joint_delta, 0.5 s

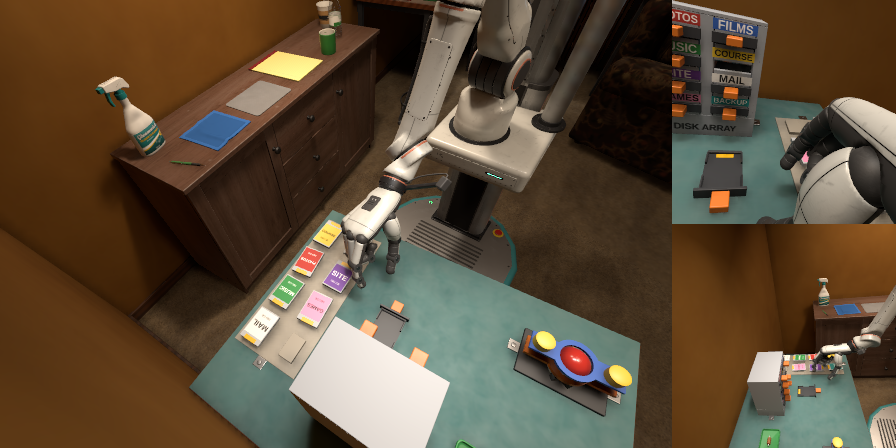R joints 9 22 139 -8 -44 50, 614 6 60, 35 34 -87, 91 -33 24, 41, tips 21 24 176, 22 109 178, 9 62 106, -14 57 93, -30 55 85. Torso joints 522. Base. Camera 939 200 719, -46 -43 -78, -61 79 -7

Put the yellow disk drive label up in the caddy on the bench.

R611533441168440632501t500500500i500500500m500500500r500500500l500500500 B500500500
